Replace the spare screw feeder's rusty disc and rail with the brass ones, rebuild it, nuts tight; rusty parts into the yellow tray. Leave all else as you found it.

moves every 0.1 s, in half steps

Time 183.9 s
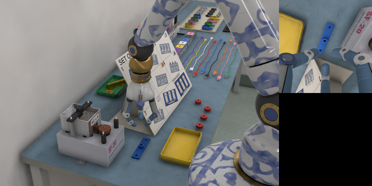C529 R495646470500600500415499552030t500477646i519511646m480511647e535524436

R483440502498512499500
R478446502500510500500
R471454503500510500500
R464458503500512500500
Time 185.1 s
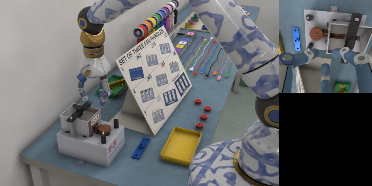C529 R459630473501600500433501575030t500477646i520511646m480511647e521531432

R412500507501516503500
R431500506501514503500
R461500504
hold
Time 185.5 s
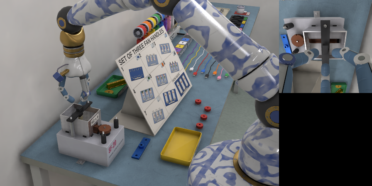C529 R447630474500600500439500580030t500477646i520511646m480511647e512541434

R500500500
hold
R500502500
R501516498
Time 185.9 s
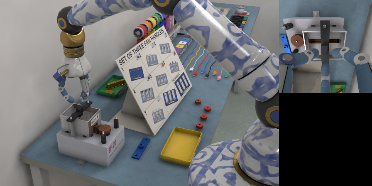C529 R447630474500600500439500579030t500477646i520511646m480511647e512541434

R499530497
R499532497
R501526498
R503514499
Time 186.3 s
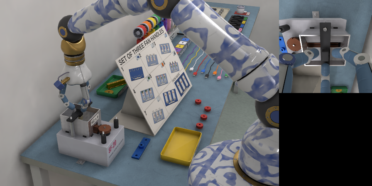C529 R447636473500600500439500579030t500477646i520511646m480511647e511543434

R500506500
hold
hold
Rt500502501i499499501m503498500
Rt500504501i497498501m505497500
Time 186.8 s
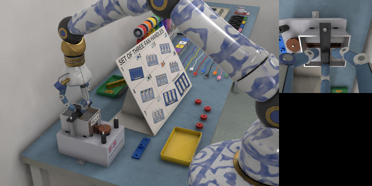C529 R447637473500600500439500579028t500478647i519511647m481511647e511543434

Ri496498500
Rt500505500i495497500m505497500
Rt500506500i495497500m505497500
Rt500506500i495497500m505497500
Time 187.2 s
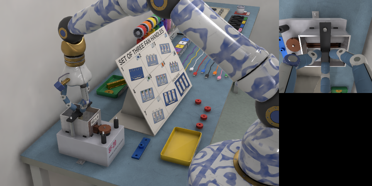C529 R447637473500600500439500579018t500483647i515508647m486508647e511543434

Rt500504500i495497500m501499500
Rt500503498i497498498m504498498
R500500500t500506497i493496496m508495496
Rt500508496i491495495m511494494
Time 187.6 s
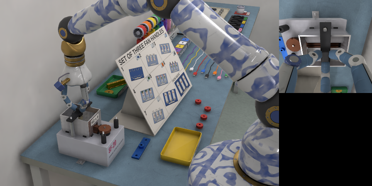C529 R447637473500600500439500579014t500485647i513508647m487508647e511543434

Rt500506497i493496496m509495495
Rm508495496
Rm507495496
hold
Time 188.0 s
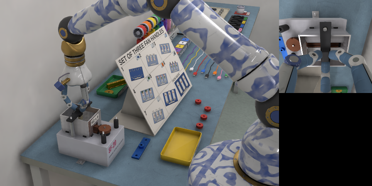C529 R447637473500600500439500579013t500485647i512508646m488507647e511543434

R500496500
R500484500
R500470500
R501462498
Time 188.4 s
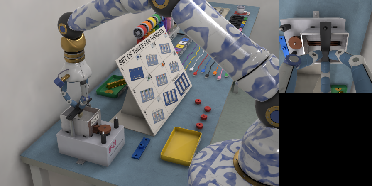C529 R447633473500600500439500579013t500485647i512508646m488507646e512542434

R501460498
R506458501i495495497m506496497
R518456505
R541458508
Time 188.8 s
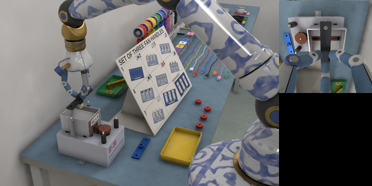C529 R450624474500600500439500579013t500485647i513508646m488507646e514538433

R566464513
R589474516
R604484517t500507497i493494496m507496497
R610492518t500508496i492493495m508496496
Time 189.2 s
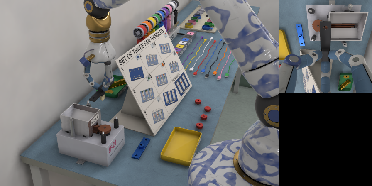C529 R468619477499600501439499579013t500485647i513507646m488507646e526527431

R612496519t500509496m509495496
R610498523
R610498527m508495496
R606498534i491493495
